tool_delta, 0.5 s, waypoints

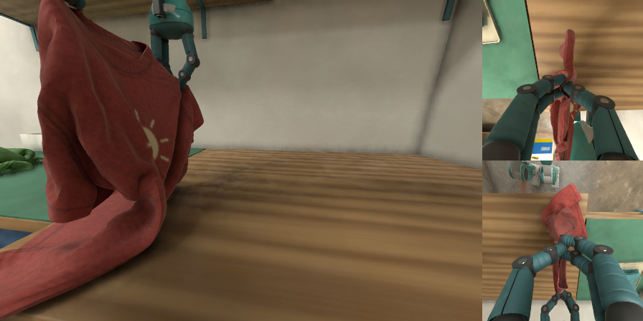R -169 -122 186, 0 100 0, -100 0 10, 0, tips 0 -2 141, 12 6 144, -12 -1 142. L -137 -77 374, 0 100 -1, 97 0 -23, 0, tips 0 9 144, 12 -3 146, -12 -3 146. Base. Head 18 14. Camera 143, 0 25 97, 100 0 0

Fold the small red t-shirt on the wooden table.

R520525500500500494500t500515490i500484492m500491495 L476468500500500494500t500475485i500520489m500521489 B512493472
